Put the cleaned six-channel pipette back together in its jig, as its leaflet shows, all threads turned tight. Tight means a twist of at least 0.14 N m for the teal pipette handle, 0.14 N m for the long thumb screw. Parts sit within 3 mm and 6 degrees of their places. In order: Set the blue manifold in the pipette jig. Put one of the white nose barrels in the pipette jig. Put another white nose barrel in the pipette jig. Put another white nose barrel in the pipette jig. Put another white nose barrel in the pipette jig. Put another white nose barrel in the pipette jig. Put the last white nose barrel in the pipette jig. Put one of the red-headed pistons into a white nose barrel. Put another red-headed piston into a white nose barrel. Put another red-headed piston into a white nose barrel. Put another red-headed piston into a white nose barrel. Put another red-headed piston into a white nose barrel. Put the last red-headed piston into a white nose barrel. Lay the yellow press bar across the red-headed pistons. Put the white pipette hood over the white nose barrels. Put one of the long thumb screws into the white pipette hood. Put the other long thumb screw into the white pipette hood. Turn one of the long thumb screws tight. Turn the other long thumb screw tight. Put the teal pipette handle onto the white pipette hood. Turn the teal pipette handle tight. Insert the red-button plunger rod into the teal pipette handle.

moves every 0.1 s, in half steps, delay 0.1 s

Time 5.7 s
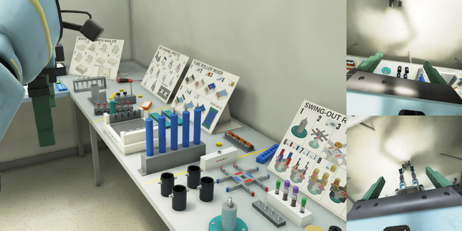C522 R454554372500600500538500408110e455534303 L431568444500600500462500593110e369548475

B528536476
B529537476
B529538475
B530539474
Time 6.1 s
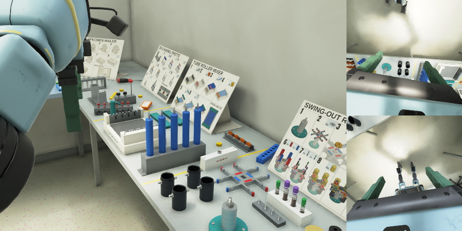C522 R462554384500600500531500405110e458534315 L444568458500600500469500595110e385548493

B530539474
B530539474
B530539474
B530540474
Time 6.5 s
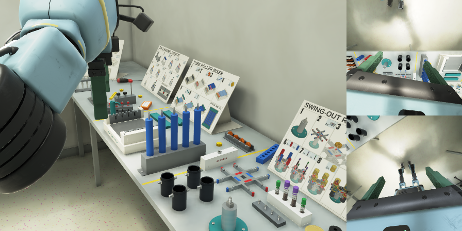C522 R471554396500600500524500403110e462534328 L459568471500600500477500597110e403548511

B531540474
B531540474
B530539474
B530539474
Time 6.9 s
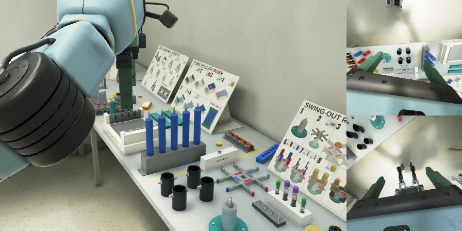C522 R481554407500600500516500401110e466534340 L476568483500600500485500599110e422548527

B530539474
B530539474
B530538474
B529537475
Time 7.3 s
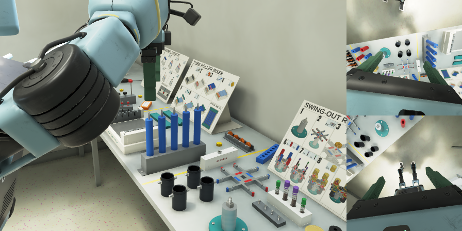C522 R492554417500600500508500400110e472534352 L493568494500600500493500600110e443548542

B528537476
B528537476
B527536476
B526534477
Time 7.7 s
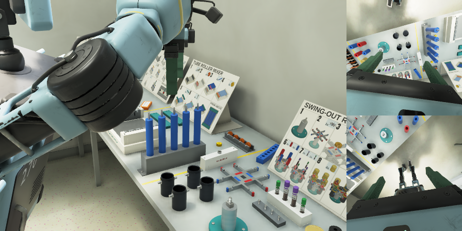C522 R503554426500600500500500400110e478534362 L509568502500600500500500600110e463548554

B526533478
B525532479
B524532479
B523531480
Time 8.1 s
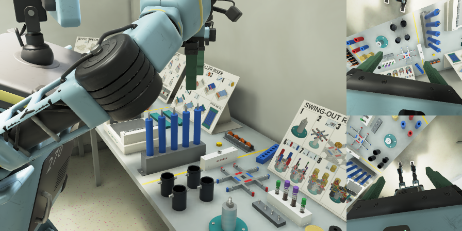C522 R513554433500600500494500400110e484534371 L525568508500600500507500600110e482548563

B522529481
B520527482
B519526483
B519524484
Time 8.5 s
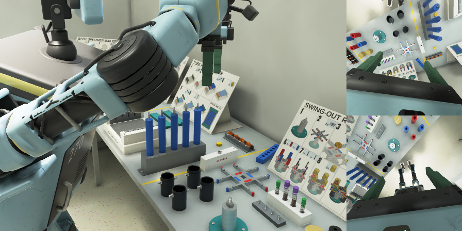C522 R522554439500600500488500401110e490534379 L538568513500600500513500599110e498548570

B518523485
B516522486
B514520487
B513518488
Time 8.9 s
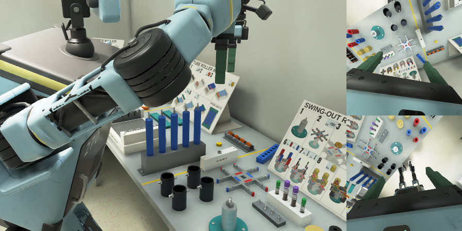C522 R530554443500600500484500401110e494534384 L548568517500600500517500599110e512548575

B512516489
B511514491
B510513492
B508511493
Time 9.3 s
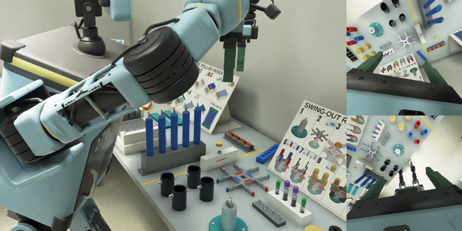C522 R534554445500600500481500402110e498534388 L556568519500600500520500598110e521548578

B507509494
B505507495
B504505497
B502503498
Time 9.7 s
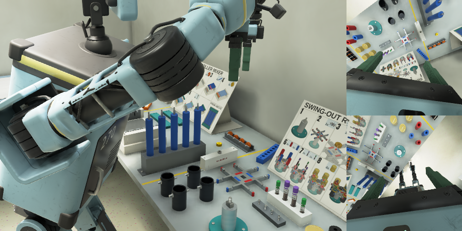C522 R537554447500600500479500402110e500534389 L559568520500600500521500598110e525548580

hold
hold
hold
hold
